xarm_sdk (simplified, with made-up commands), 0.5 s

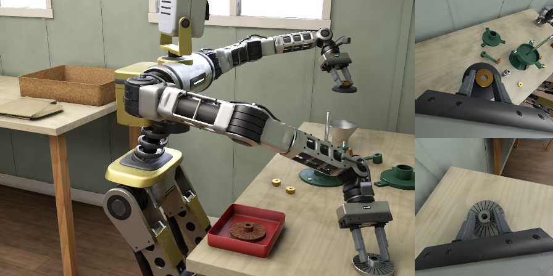R 645 -272 827, 35 -61 -71, -87 -50 0, 40. L 473 544 1042, 50 -50 -71, -71 -71 0, 37. Base. Camera 637 -1287 1425, -34 88 -32, 93 36 0
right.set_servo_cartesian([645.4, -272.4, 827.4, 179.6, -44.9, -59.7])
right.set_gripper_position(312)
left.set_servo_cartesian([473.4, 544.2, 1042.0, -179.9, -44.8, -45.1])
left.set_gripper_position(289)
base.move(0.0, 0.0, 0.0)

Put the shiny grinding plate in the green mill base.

right.set_servo_cartesian([644.5, -270.5, 839.9, 179.7, -44.9, -59.7])
right.set_gripper_position(97)
left.set_servo_cartesian([473.1, 544.2, 1043.9, -179.8, -44.9, -45.2])
left.set_gripper_position(200)
base.move(-0.1, 0.0, 0.0)
